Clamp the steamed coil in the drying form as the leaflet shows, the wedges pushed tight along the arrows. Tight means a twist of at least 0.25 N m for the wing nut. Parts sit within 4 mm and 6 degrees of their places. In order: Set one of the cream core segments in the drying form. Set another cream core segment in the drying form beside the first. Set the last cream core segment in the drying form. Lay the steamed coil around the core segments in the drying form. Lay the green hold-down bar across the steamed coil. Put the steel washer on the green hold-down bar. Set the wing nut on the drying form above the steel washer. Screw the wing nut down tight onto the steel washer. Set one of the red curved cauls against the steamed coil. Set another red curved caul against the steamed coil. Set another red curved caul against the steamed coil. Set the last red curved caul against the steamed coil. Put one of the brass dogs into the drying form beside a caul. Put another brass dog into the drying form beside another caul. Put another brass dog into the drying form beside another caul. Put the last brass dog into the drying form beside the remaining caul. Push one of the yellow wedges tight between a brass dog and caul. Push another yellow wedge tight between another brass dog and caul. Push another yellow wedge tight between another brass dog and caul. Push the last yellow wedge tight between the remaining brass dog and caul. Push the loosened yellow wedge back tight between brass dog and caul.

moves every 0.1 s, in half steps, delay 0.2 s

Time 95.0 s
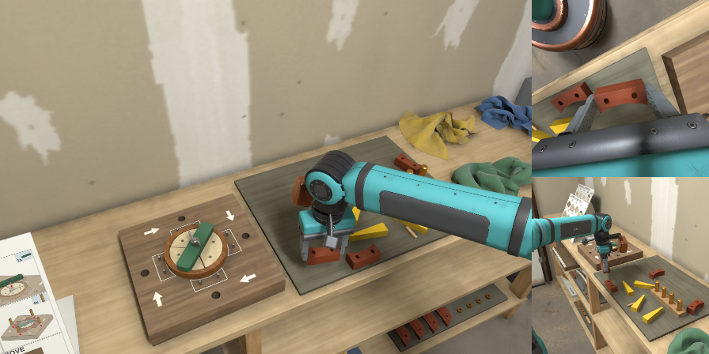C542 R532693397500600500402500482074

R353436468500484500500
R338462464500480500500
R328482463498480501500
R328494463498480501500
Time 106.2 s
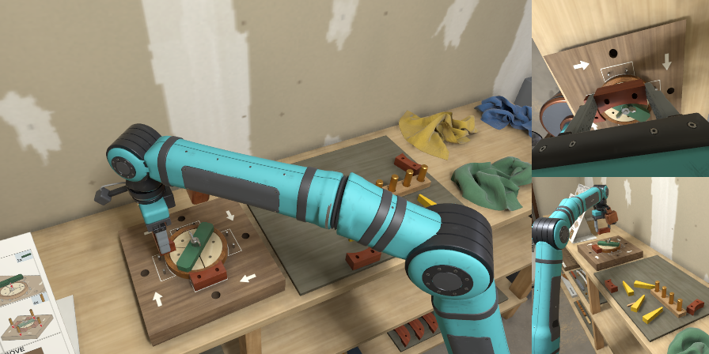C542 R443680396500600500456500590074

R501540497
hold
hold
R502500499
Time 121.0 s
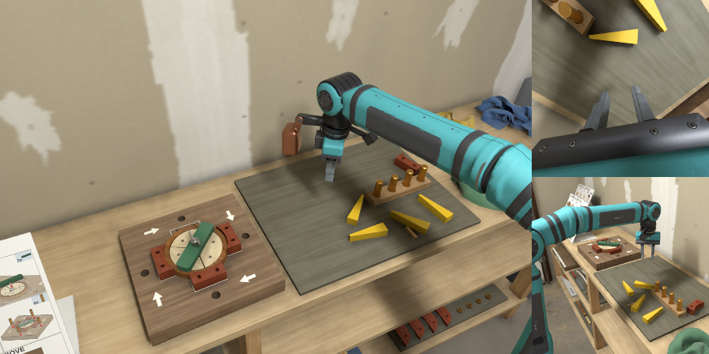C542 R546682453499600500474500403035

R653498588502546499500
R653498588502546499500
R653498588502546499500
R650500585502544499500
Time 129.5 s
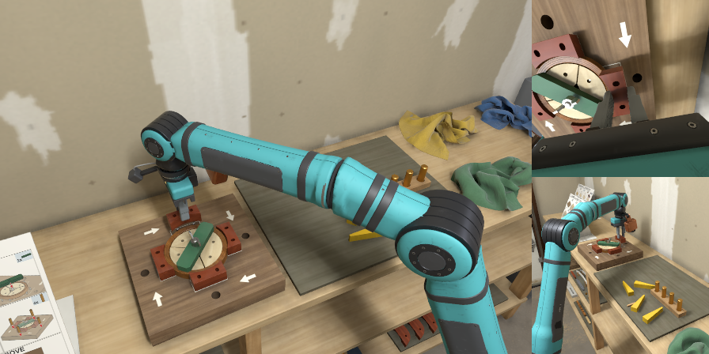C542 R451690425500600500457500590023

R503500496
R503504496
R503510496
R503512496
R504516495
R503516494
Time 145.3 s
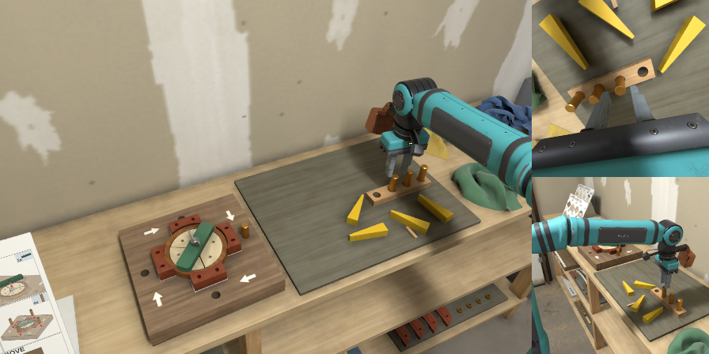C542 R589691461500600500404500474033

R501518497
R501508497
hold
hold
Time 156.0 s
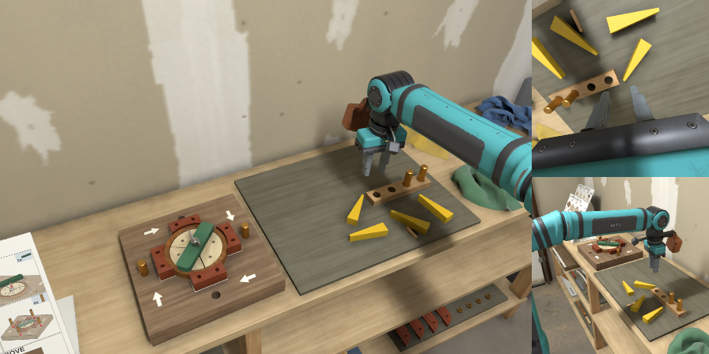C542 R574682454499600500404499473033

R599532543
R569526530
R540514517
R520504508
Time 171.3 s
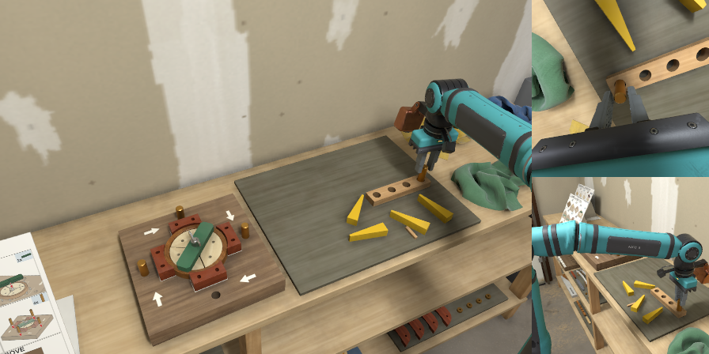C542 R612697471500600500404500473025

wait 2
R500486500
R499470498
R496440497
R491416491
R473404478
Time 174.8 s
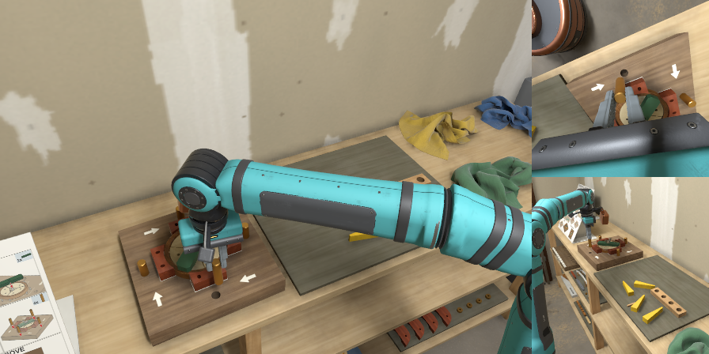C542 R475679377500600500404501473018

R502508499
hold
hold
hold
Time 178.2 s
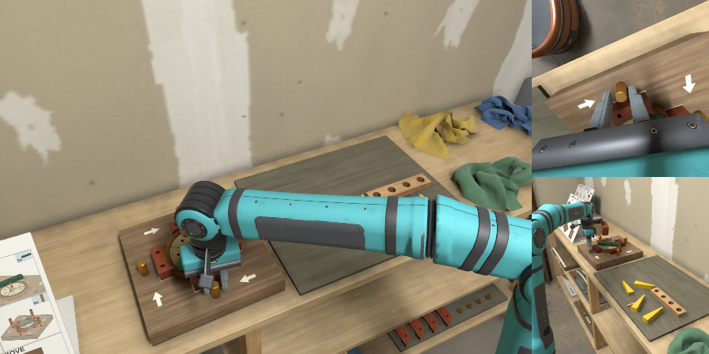C542 R474695376500600500404500473027

R558464526
R587478538500498500540
R612488552500498500540
R632494560502498499540
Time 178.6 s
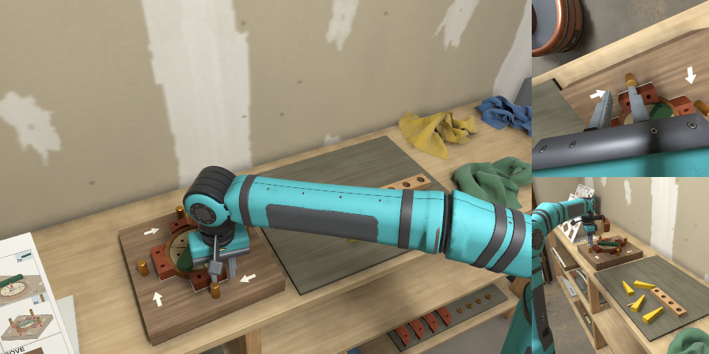C542 R480688379500600500404500473028

R645496567502500499540
R651498571502500499530
R652498572
R654498571
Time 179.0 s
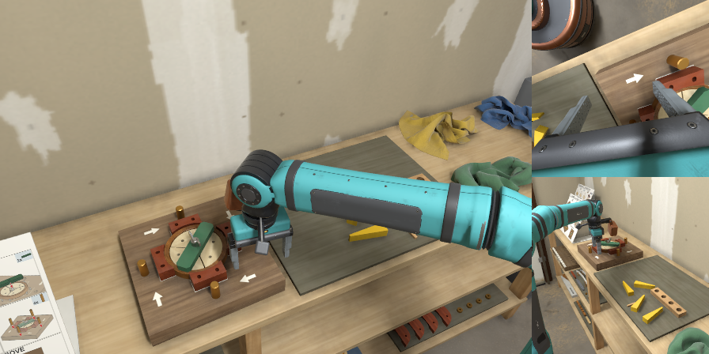C542 R502687389500600500404500473109

R654498571502498499500
R654500571
R654506571
R651520571
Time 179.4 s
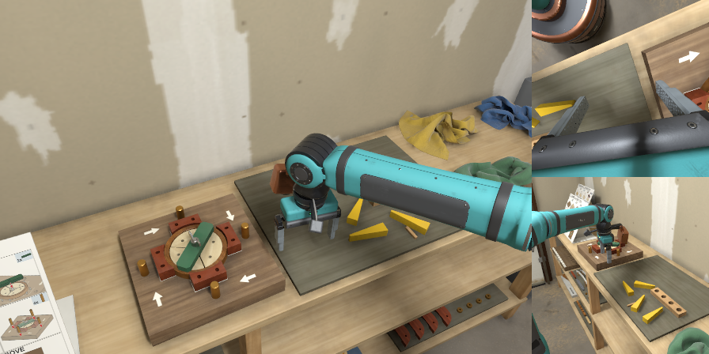C542 R527688402499600500404499472109

R648540570
R634556564501498497500
R616560555
R589550542
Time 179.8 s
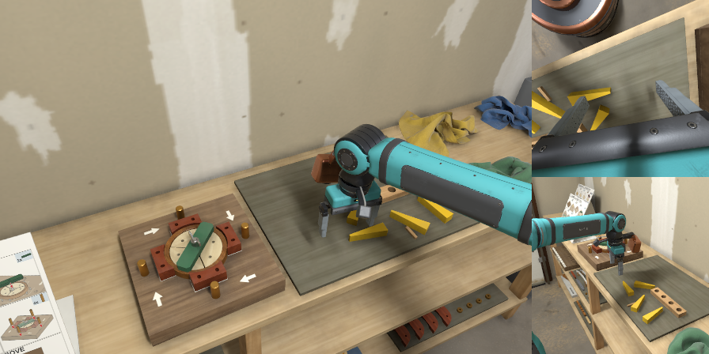C542 R548691412499600500404499472109

R562532529
R538516517
hold
hold
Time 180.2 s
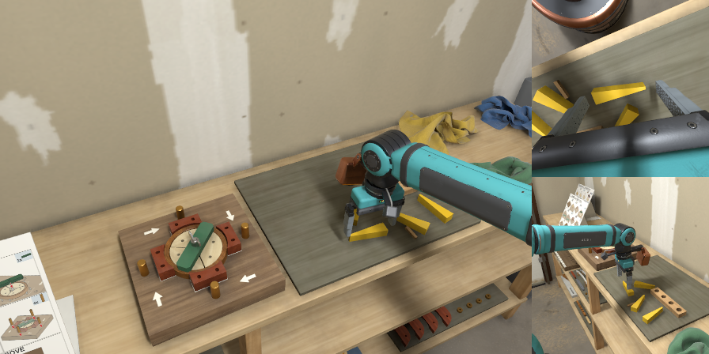C542 R566700421500600500404500471109

hold
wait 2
R497502499
R494506501500498500500
R494518501
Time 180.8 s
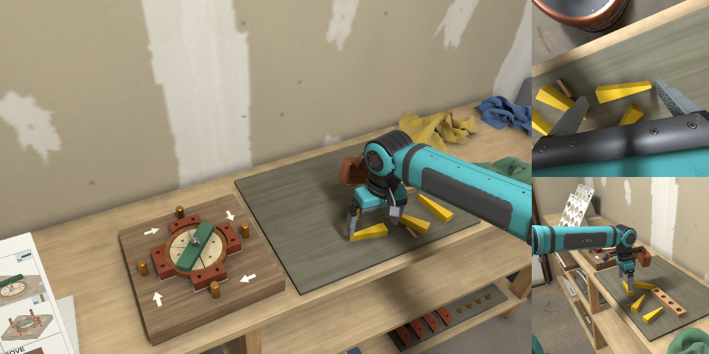C542 R567700421500600500404500471109

R497526499
R499532498
R502532499
R500526500
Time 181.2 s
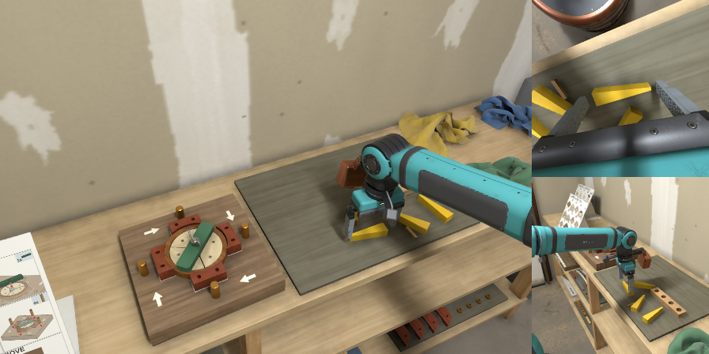C542 R566704422500600500405500470109

R502520499
hold
hold
hold
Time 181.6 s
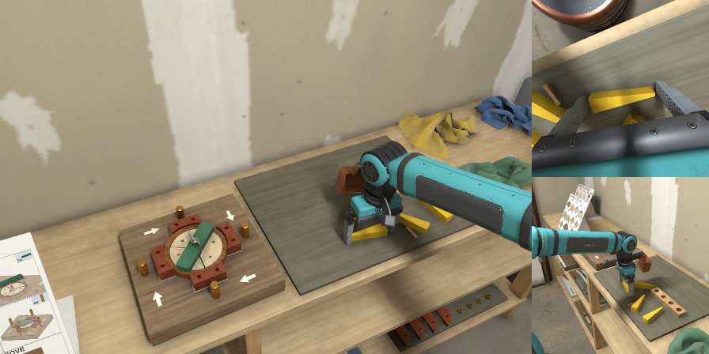C542 R566708422500600500405500470109

R499498498501500502460
R499498498501500502460
R501498497500500500460
R502498499500500500500
hold
R502498499500500500460
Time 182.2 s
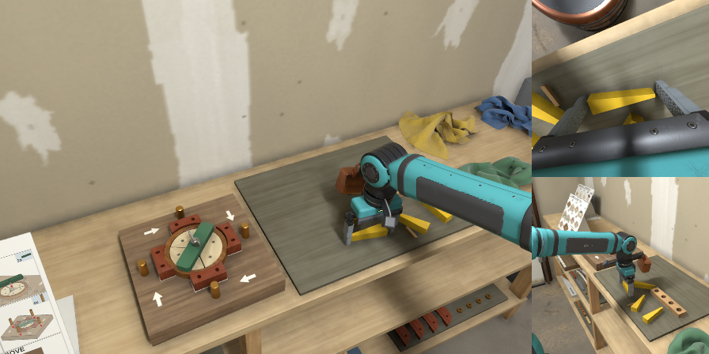C542 R566709422500600500405500470109

R501498497500500500490
R501498497500500500490
R501498497500500500490
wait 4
R500488500
R500474500
R497448499
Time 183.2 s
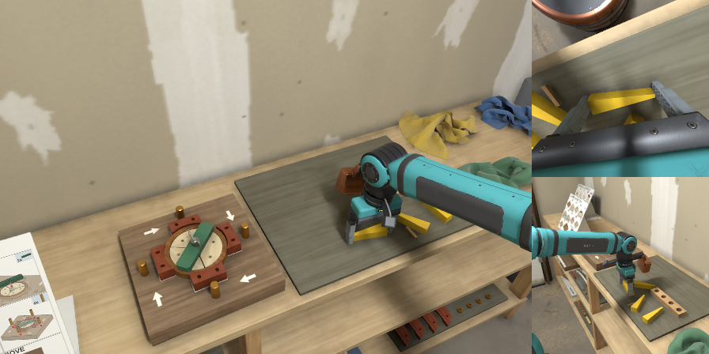C542 R566709422500600500405500470098

R492426497500496500500
R476406497500486500500
R456396498500474500500
R427396497500456500500
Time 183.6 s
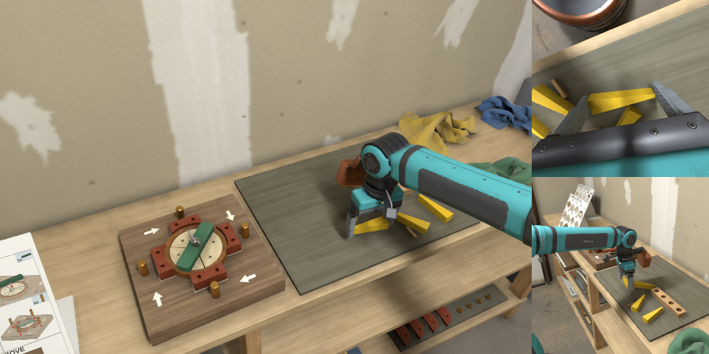C542 R565700422500600500405500469098

R398404499500442500500
R370426497500426500500
R350450496498416501500
R338474496498408501500
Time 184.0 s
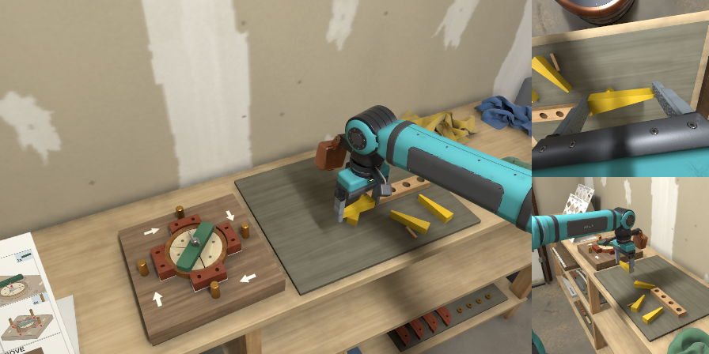C542 R553684422501600501416501446098

R334490496498404501500
R332496497499404503500
R332500497499404503500
R336500497499408503500
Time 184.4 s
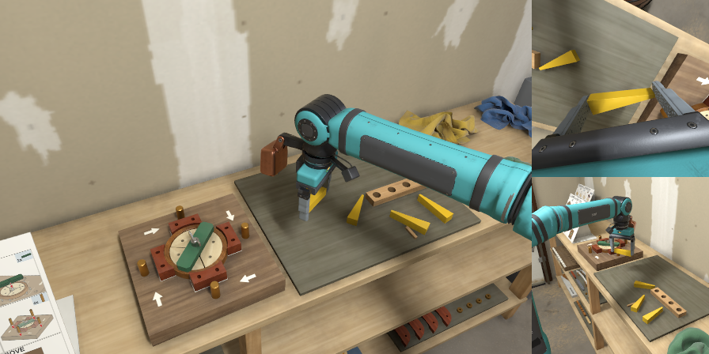C542 R526679421501600500454501411098

R345500497500412500500
R366504497500424500500
R390510496500436500500
R424524496499454503500
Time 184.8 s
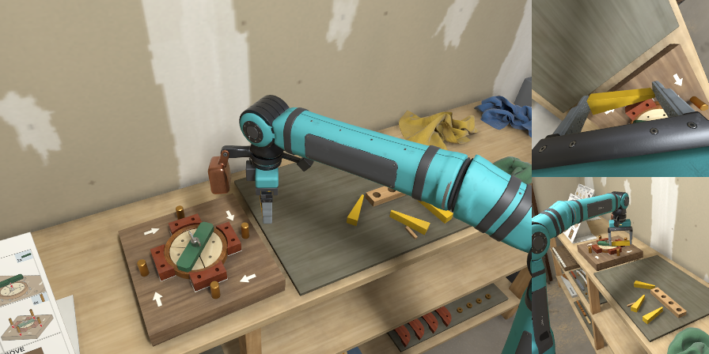C542 R499679421501600500505500400098

R451536496499470503500
R474540498499484503500
R490532498
R499518498
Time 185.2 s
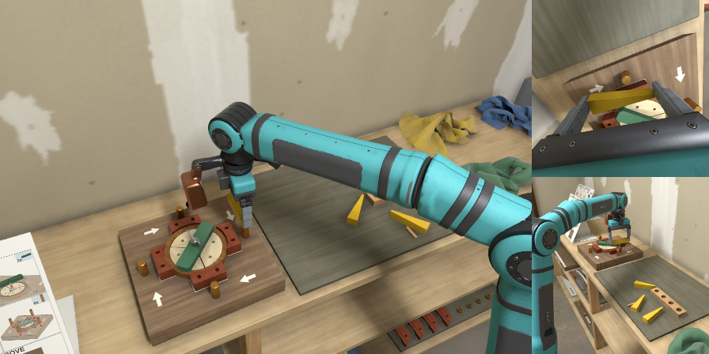C542 R486684421500600500531500405098

hold
R502500499
hold
hold
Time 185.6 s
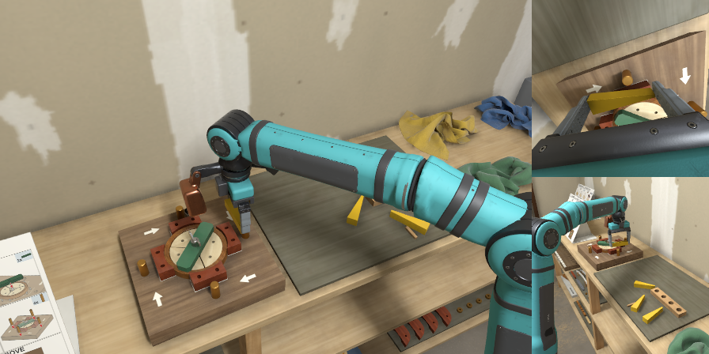C542 R485687420500600500533500406098

R502502499
R501508497
R501516497
R501522497
R502526495
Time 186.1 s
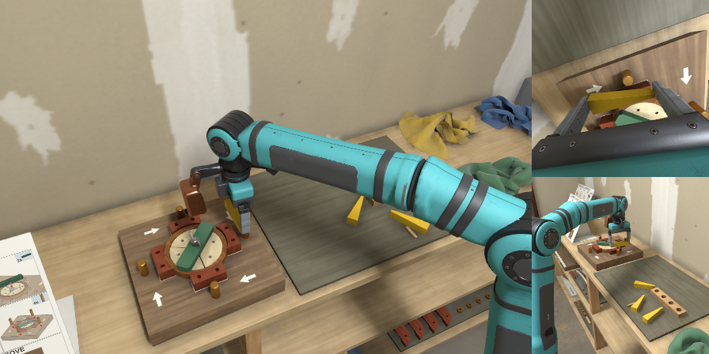C542 R485688421500600500533500406098

R503530494
R504530491
R504530491
R503528494
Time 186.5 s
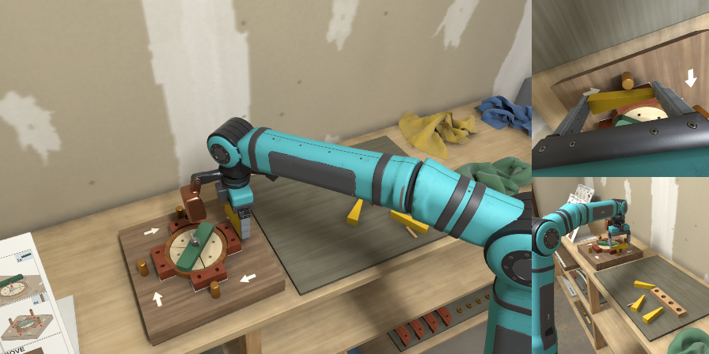C542 R485692420500600500533500406098

R503528496
R503524496
R501516497
R501508497
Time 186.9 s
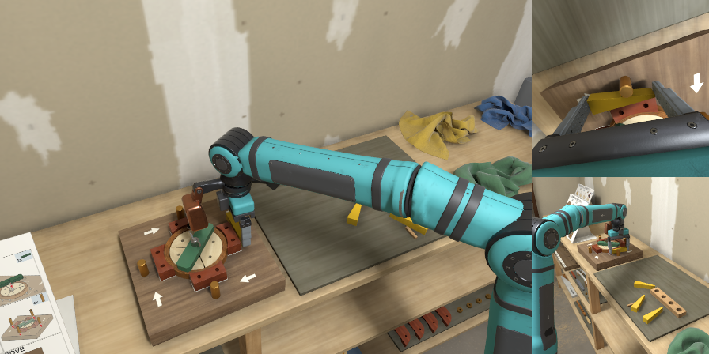C542 R485697419500600500533500406098

R502502499
hold
hold
R504498495
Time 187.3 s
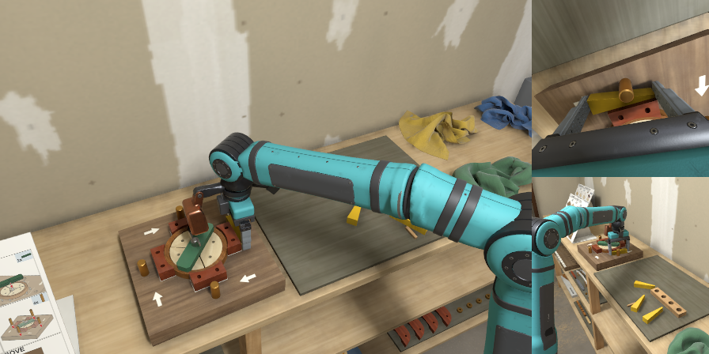C542 R485700419500600500533500406098

R505498493
R506498486500502500500
R507500483500504500500
R507500483
R506500486
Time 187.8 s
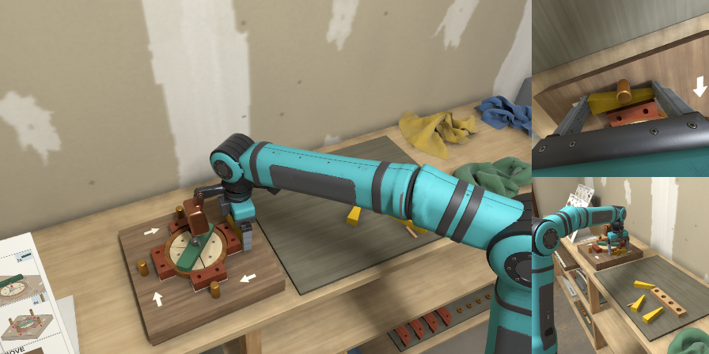C542 R486700419500600500533500406098

R504500491
hold
R503500494
hold
hold
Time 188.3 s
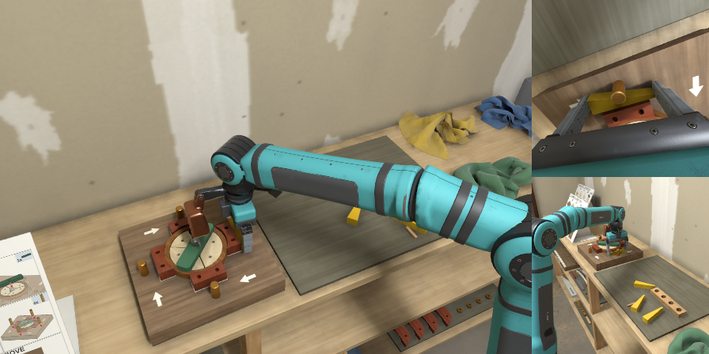C542 R486700417500600500531500405098

R503500492
R504500491
R504500491500496500500
hold
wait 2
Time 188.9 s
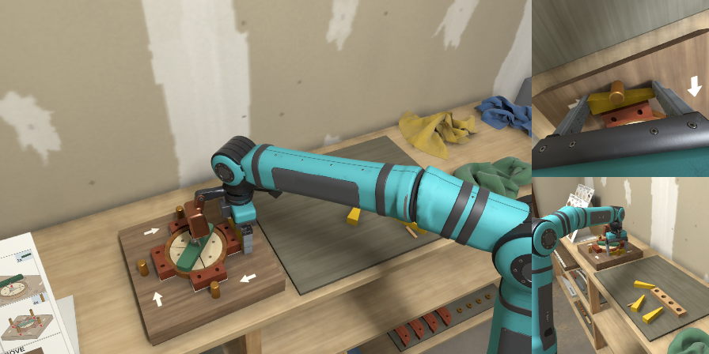C542 R486700416500600500531500405098

R503500496
R501500502
R500500504
R499500507
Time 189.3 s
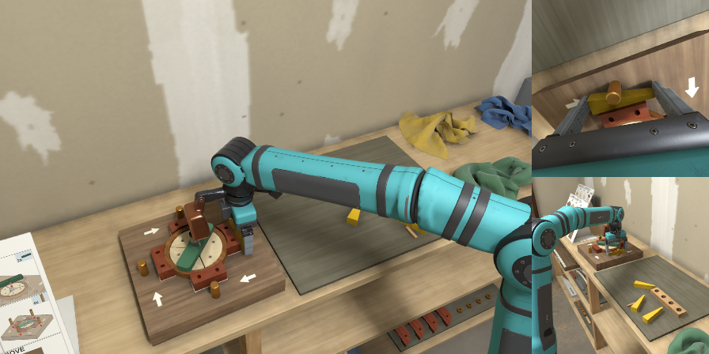C542 R486700415500600500532500405098

hold
hold
R501500502500500500500
hold
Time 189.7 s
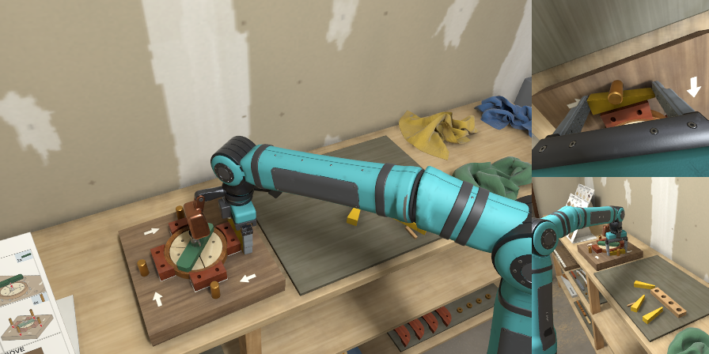C542 R486700416500600500532500405098

hold
R502500499500500500511
R502498499
R502488499
R503470496
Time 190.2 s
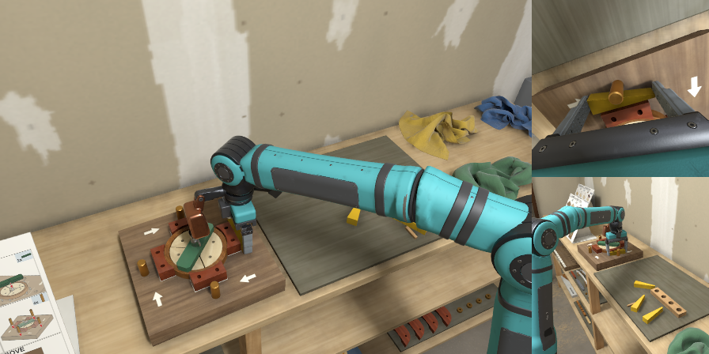C542 R486701416500600500532500405107

R503442496
R504422498
R512412501500498500500
R526418502500496500500
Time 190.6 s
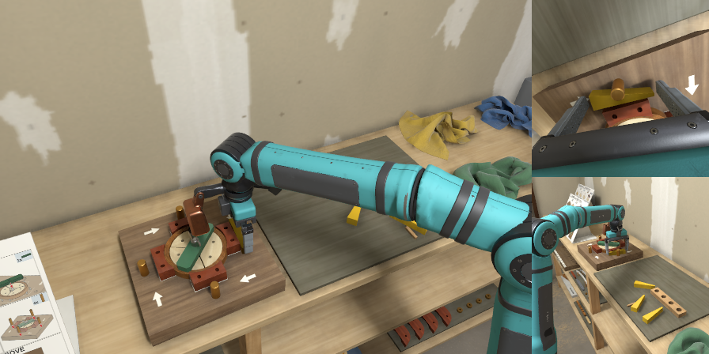C542 R486697417500600500532500405109

R550440506500492500500
R579464509500488500500
R613484514502482499500
R642492517502476499500
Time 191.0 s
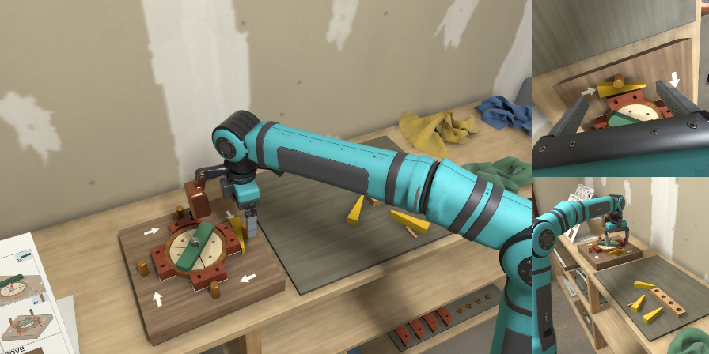C542 R489684417500600500534500406109

R661496520502472499500
R671496522500470500500
R675498525500470500500
R677498524500470500500
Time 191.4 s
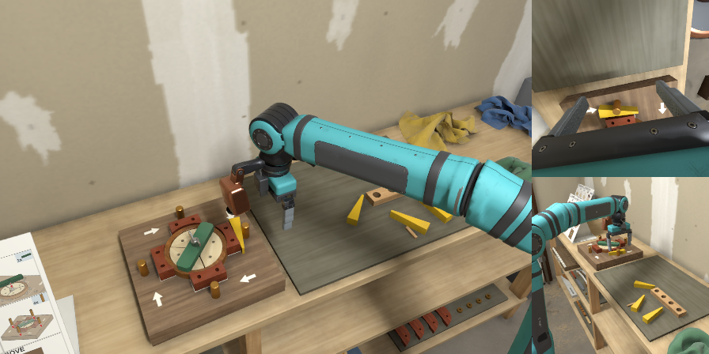C542 R510682420500600500545500411109

R677498524501472497500
R677502524501472497500
R677514524501470497500
R677532524502470499500
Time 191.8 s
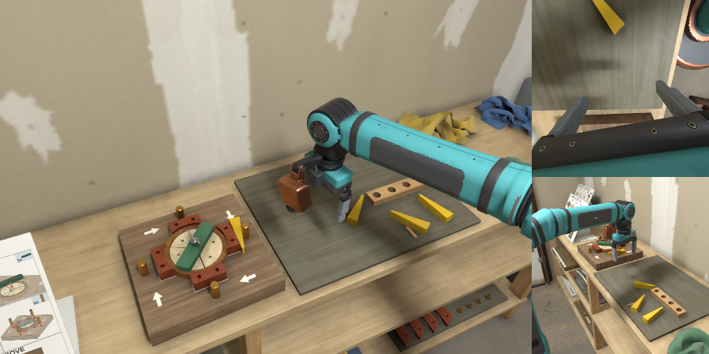C542 R539682424499600500560501420109

R675554525502470499500
R668572524501472497500
R648578521501476497500
R624570517501480497500
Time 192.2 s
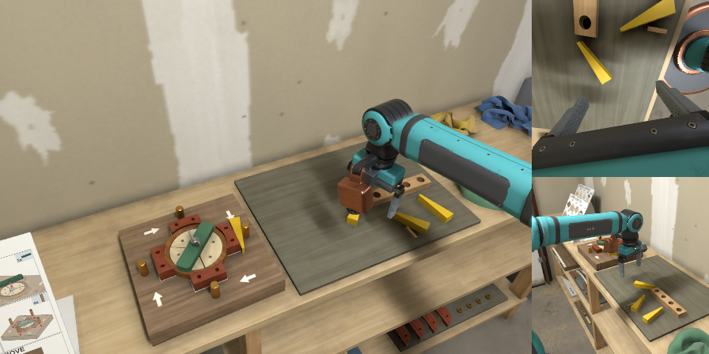C542 R568687429499600500573501432109

R589548511501486497500
R560528507501490497500
R531512504
hold
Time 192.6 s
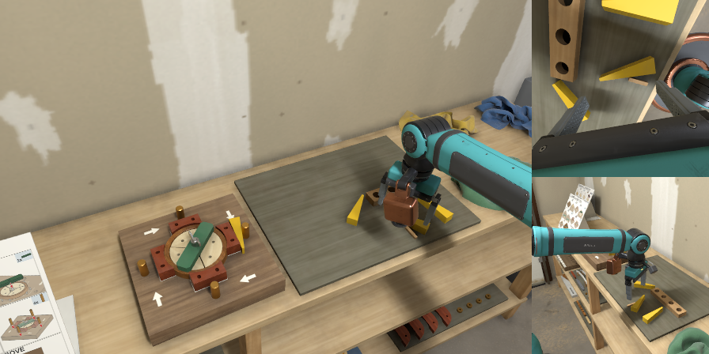C542 R588698432499600500581501441109

hold
hold
hold
hold
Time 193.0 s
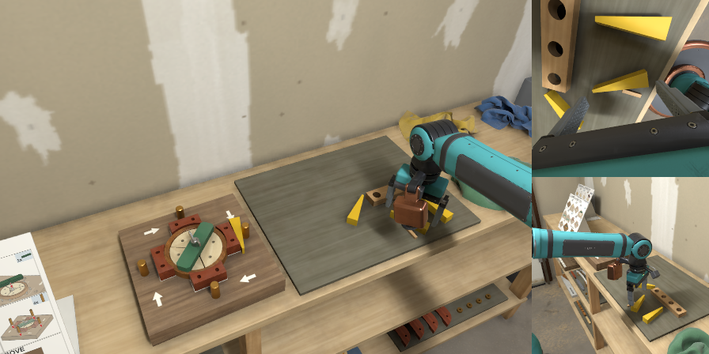C542 R594700432500600500582500443109

hold
R499498498
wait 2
R499502498
R498508496
R498518496
R498526496
R501532497
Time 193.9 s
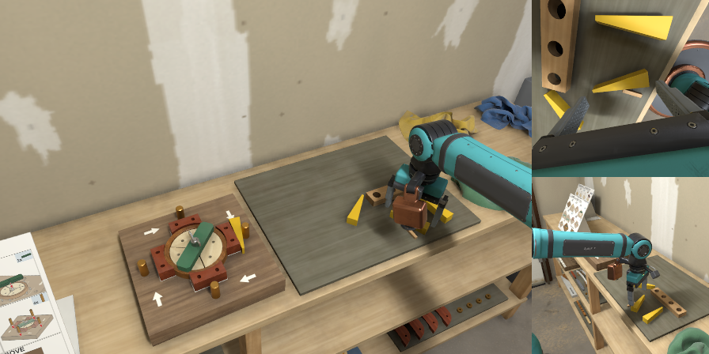C542 R593701432500600500582500443109

R501532497
R501526497
R499518498
hold
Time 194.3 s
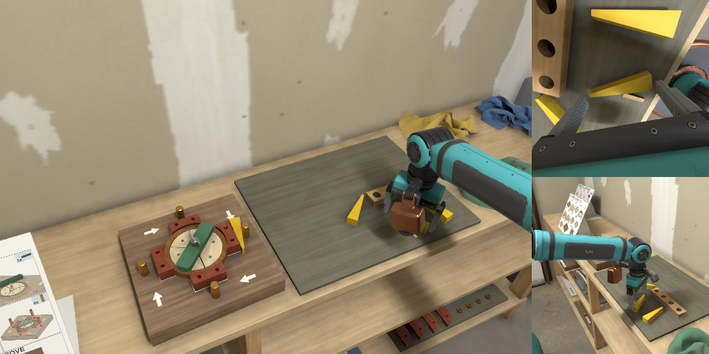C542 R593706432500600500582500443109

hold
hold
R502498499500500500460
R502498499500500500460
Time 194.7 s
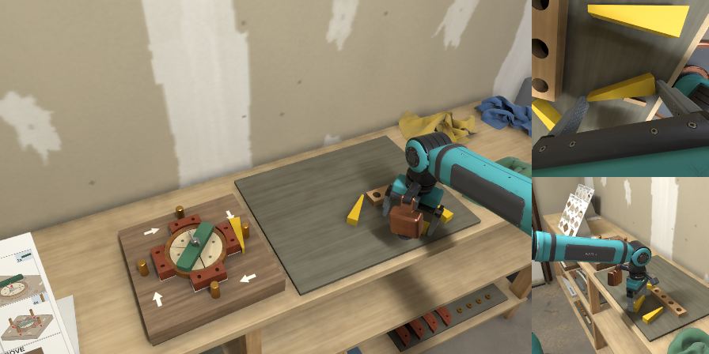C542 R593709432500600500582500443109

R502498499500500500460
R501498497500500500490
R501498497500500500490
R501498497500500500490
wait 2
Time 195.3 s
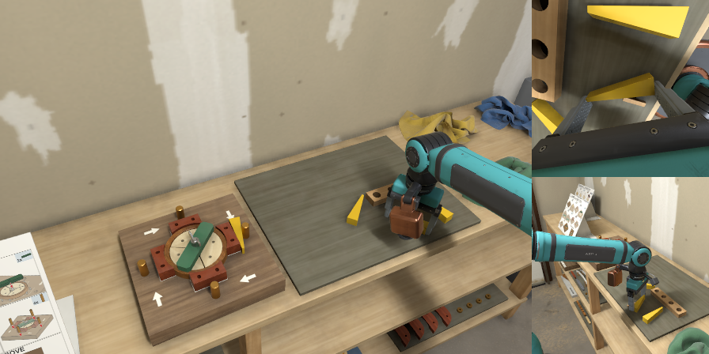C542 R593709432500600500582500443098

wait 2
R499488498
R499474498
R496446497
R493424495500498500500
R476404488500494500500
R455400478500488500500
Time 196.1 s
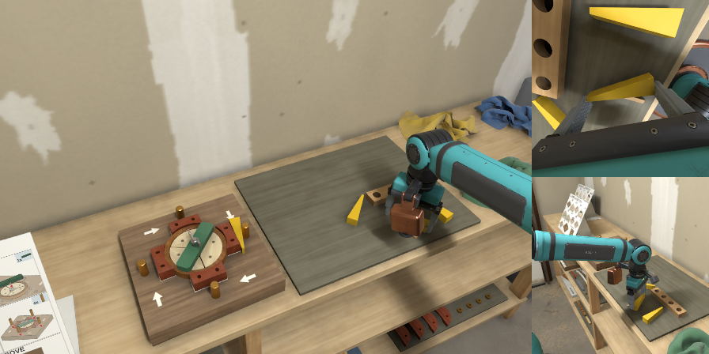C542 R593707432500600500582500443098

R426412466500482500500
R399432453500476500500
R374458443500472500500
R356478435499468503500
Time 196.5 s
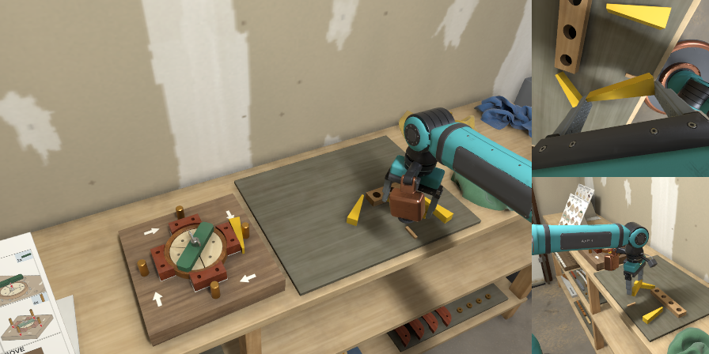C542 R587690429501600500585500448098

R347492430499464503500
R343498428499462503500
R341500427499462503500
R341500427498464501500
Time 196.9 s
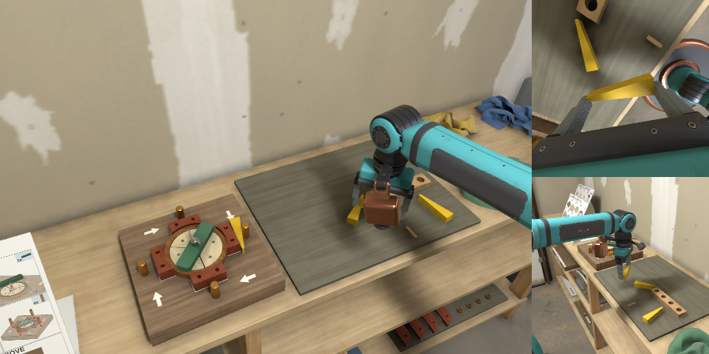C542 R565685420501600501593500463098

R342500429498464501500
R342500429498464501500
R342500429499464503500
R341500427499462503500
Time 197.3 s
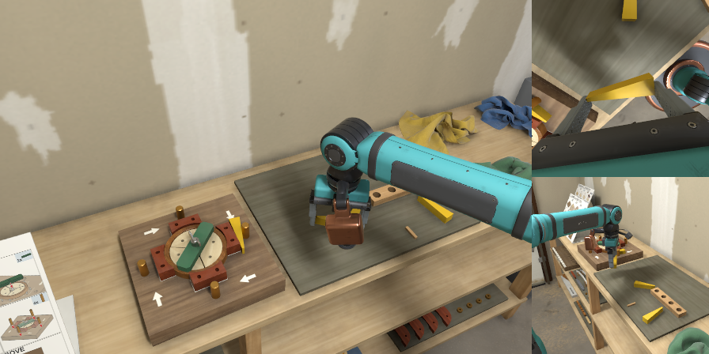C542 R538684408501600501599499484098

R342500429499462503500
R343500428498462501500
R347500430498464501500
R352500432499466503500
